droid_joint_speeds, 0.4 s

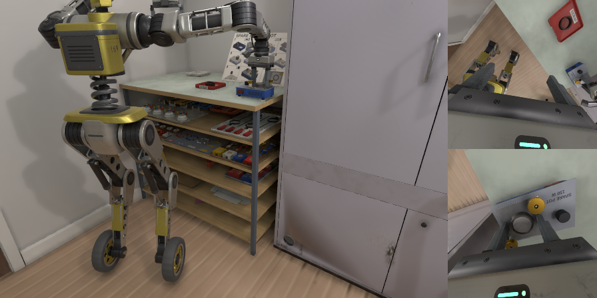R joints 50 102 -63 95 -83 77 25, 300 -564 914, 0 1 -100, 52 86 1, 58. L joints 125 -13 -83 68 -57 100 -83, 320 -142 1166, 0 0 -100, 20 -98 0, 110. Torso joints 395. Base. Camera -974 -631 1156, 90 17 -41, 18 -98 -3

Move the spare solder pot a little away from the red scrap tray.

[0.27, 0.05, 0.20, 0.10, 0.01, 0.45, 0.09, 0.47, 0.00, 0.00, 0.00, 0.00, 0.00, 0.00, 0.00, 0.00, 0.000, 0.000, 0.000, 0.000]
